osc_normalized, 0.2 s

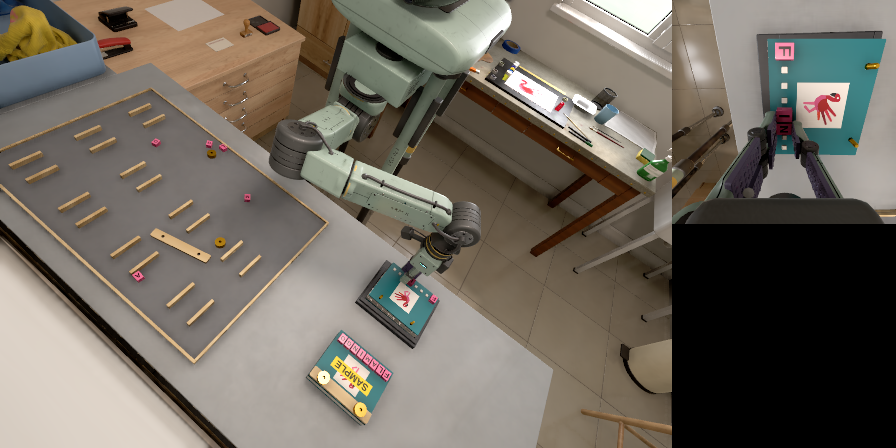R 474 381 847, -1 0 -100, 100 -4 -1, 18. Base. Camera 990 278 1554, -58 -14 -80, -56 79 26

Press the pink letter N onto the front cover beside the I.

[0.000, -0.001, -0.077, 0.000, 0.000, 0.000, 0.99, 0.000, 0.000, 0.000]
